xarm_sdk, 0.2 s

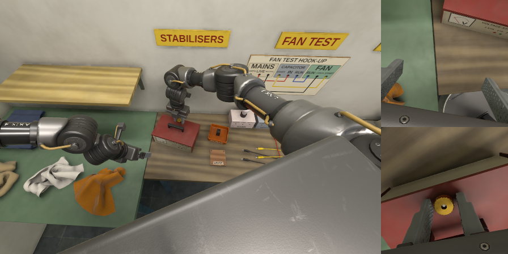R 598 -149 110, 0 0 -100, -71 -71 0, 33. L 458 91 189, 32 -28 -91, -65 -76 0, 110. Base. Head -22 57. Camera 116 -26 790, 51 -20 -83, -37 -93 0
right.set_servo_cartesian([598.4, -148.7, 109.6, -180.0, -0.1, -44.9])
right.set_gripper_position(258)
left.set_servo_cartesian([458.0, 91.5, 188.9, 179.8, -25.0, -40.3])
left.set_gripper_position(847)
base.move(0.0, 0.0, 0.0)
head.move(-21.5, 56.5)

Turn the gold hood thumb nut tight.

right.set_servo_cartesian([598.6, -148.7, 109.3, -180.0, -0.1, -14.1])
left.set_servo_cartesian([458.0, 91.5, 188.8, 179.8, -25.0, -40.3])
